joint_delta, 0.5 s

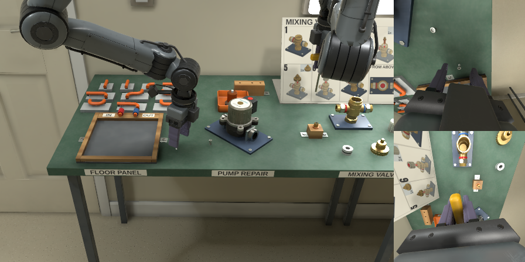R joints -17 -8 15 117 -21 -99 -95, 321 -280 198, 0 0 -100, -99 -17 0, 21. L joints 1 37 -70 102 -25 -71 -19, 156 148 48, 5 11 -99, -90 44 0, 55. Torso joints 691. Base. Camera -767 89 701, 83 1 -56, 1 -100 0

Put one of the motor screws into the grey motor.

R500499500500500500500494 L531488444445554540487474
